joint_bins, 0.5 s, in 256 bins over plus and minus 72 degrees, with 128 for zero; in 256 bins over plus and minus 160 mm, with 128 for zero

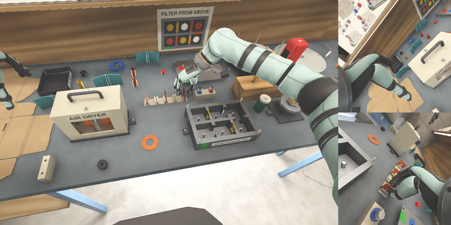R joints 68 50 -55 75 130 -82 -37, 556 -161 893, 0 0 -100, 1 100 0, 14, tips 13 26 105, 20 53 105, 5 53 105. L joints 65 84 -34 129 104 -101 91, 459 260 1076, 0 0 -100, -100 1 0, 81, tips 13 10 103, 18 -89 104, 3 -90 105. Torso joints 233. Base. Head -10 46. Camera 143 -14 1348, 58 -13 -81, -18 -98 3

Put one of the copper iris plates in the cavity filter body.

128 128 128 128 128 128 128 12 128 133 128 128 124 128 128 124 128 128 128 128 128 128 128 128 255 128 128 128 128 128 128 128 128 128 128 128 128 128 128 128
